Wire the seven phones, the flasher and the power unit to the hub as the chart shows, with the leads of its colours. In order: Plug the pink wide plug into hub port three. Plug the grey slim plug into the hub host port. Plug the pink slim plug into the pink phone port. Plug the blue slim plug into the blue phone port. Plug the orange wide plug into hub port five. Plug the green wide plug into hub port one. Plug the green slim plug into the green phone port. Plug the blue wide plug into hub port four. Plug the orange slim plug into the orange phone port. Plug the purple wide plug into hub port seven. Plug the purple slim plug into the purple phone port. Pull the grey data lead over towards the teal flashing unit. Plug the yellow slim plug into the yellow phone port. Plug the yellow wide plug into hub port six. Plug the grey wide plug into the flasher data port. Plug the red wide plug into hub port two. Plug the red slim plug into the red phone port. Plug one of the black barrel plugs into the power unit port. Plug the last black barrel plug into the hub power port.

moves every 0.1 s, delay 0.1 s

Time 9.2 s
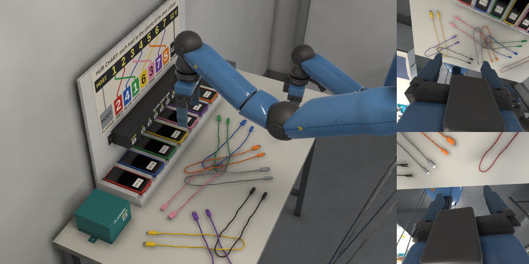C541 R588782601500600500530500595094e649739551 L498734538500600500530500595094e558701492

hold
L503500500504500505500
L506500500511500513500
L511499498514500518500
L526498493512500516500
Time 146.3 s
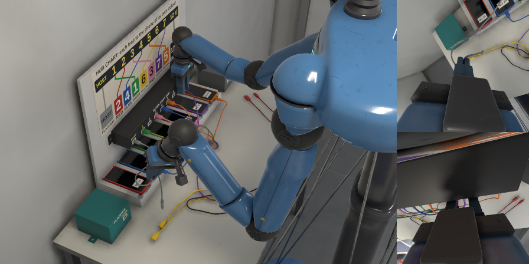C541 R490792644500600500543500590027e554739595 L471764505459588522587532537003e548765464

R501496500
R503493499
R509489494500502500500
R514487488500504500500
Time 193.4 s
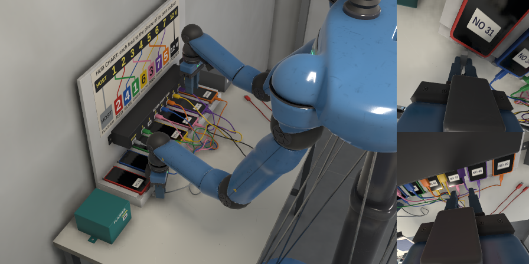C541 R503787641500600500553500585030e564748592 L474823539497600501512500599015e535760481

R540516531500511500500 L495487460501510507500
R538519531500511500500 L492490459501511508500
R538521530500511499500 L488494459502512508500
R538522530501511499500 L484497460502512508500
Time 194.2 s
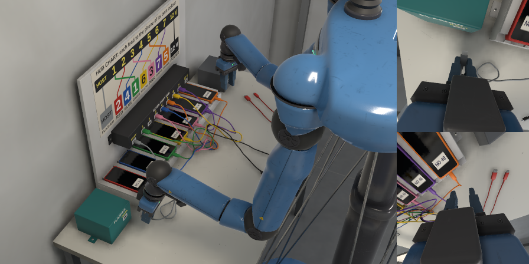C541 R538805669500600500579500562030e580750601 L463818508478597511542499591015e546765465

R535522529501511500500 L483505500500501501500
R532519526501510500500 L490503501
R525513519500507500500 L496501501
R516508512500505499500
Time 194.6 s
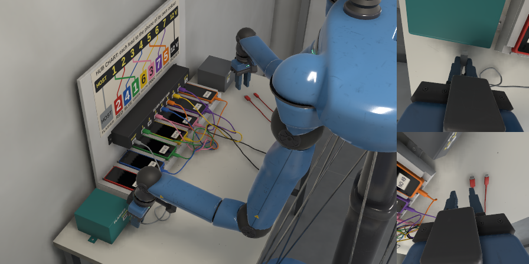C541 R553814681500600500588500548030e584747608 L456820508477597511543500590015e542764467

R507503506 L500500500
hold
hold
hold
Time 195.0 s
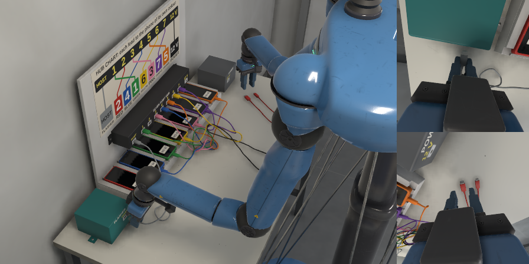C541 R556815683500600500589500546030e584746609 L456820508477597511543500590015e542764467

L497499502
L494499503
L492500504
L491500504
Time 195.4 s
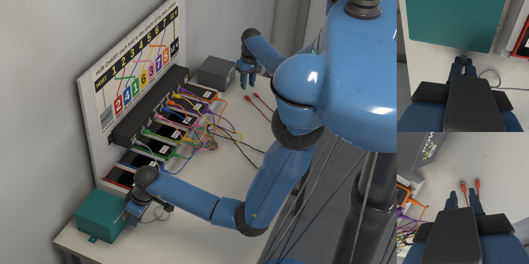C541 R556815683500600500589500546030e584746609 L455820508477597511543500590015e541764467

L492499504
L493500504
L493500503
hold
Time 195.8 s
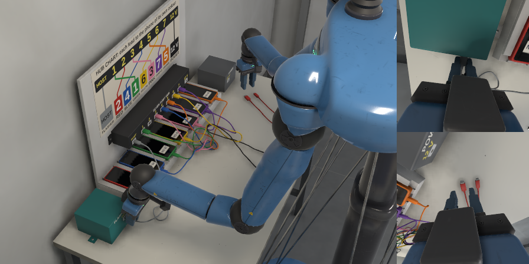C541 R556815683500600500589500546030e584746609 L453820509478597511543500590015e537763469

hold
L492501504501500503500
L489501505502500504500
L489501506502500504500
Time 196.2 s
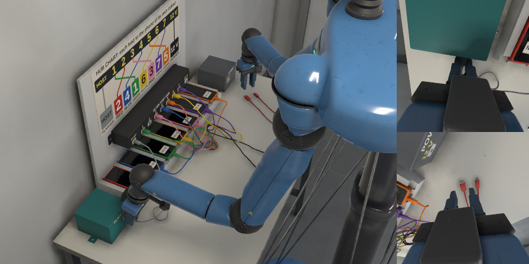C541 R556815683500600500589500546030e584746609 L452820510476597511543500590015e537763469

L488501506502500504500
R498501501500500500500
L489500505
R497502501 L495500502500500500500
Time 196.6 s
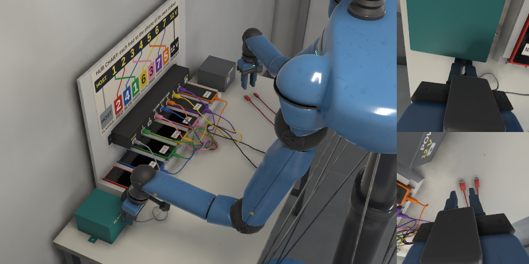C541 R557815683500600500589500546030e584746609 L452820510475596512543500590015e537763469

L500499500499500498500
L501499500
L501500500
hold
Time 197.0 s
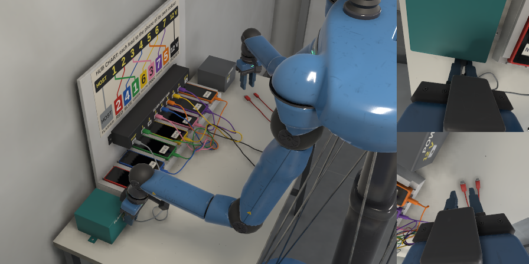C541 R556815683500600500589500546030e584746609 L452820510477597511543500590015e537763469

hold
R501505498 L501500500500500500512
R502511496
R504519494500499500500 L501500500
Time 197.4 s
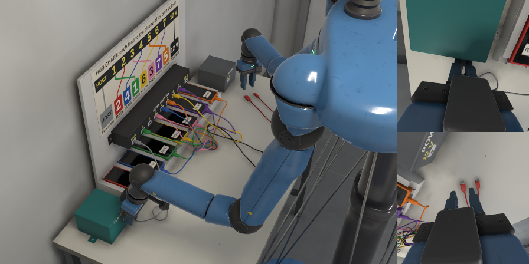C541 R556817683500600500589500546030e585746609 L452820510476597511543500590015e538763469

R505523493
R503522494500499500500
R501518497
R500512499
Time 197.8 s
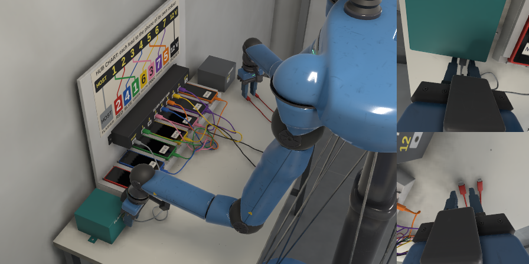C541 R558827680500600500588500547030e585747608 L452820510477597511543500590027e538763469

R500507500501500500470 L500499500
L500496500
L502492499
R501500500 L506486497
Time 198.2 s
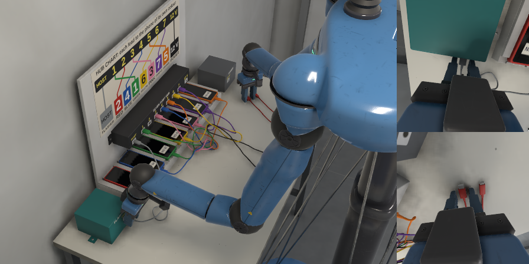C541 R558829680500600501588499547030e585747608 L452819510477597511543500590027e538763469

L510483495
L511485494
L510490495
L506495497
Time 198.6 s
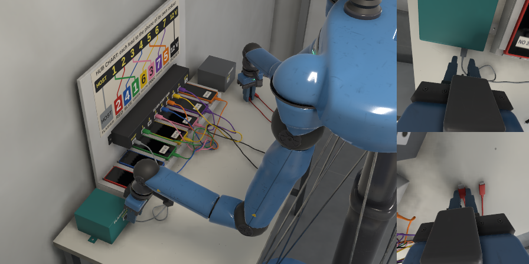C541 R558829680500600501588499547015e585747608 L456812508476597511543500590027e542764467

hold
hold
hold
hold
R500495500 L504497497499500497500
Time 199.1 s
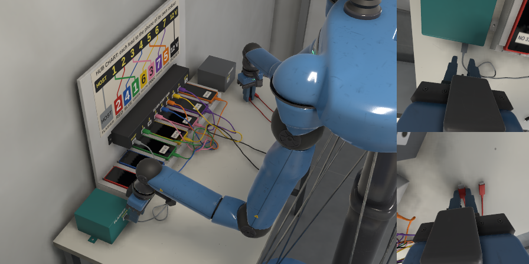C541 R558829680500600501588499547015e585747608 L457812507477597511543500590027e542764467

R499489499 L508494492497500493500
R498481497500499500500 L515491486495500489500
R496473493500497500500 L521489480494500487500
R493467486499495500500 L526489475494500488500
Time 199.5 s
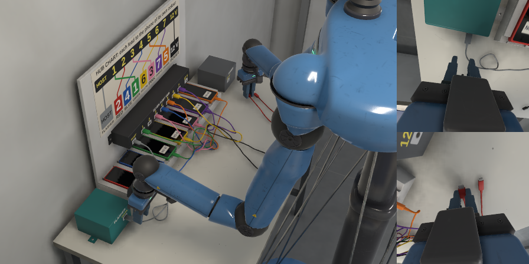C541 R557821679500600501587499549015e586750605 L463808502491600504543500590027e541764467

R489464481499494500500 L530490472496500491500
R485464475500493500500 L533494471498500495500
R481466470500493500500 L533497471
R477469466499493500500 L532498472
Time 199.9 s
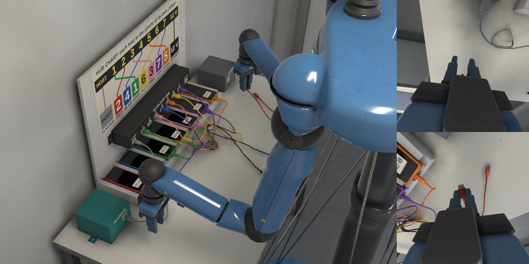C541 R551807670500600501583499556015e586753598 L476805491500600501543500590027e547765464

R474471463499493500500 L528498475
R472472463503493502500 L520499482
R471473464506493504500 L513500489
R469475463506493505500 L506500494
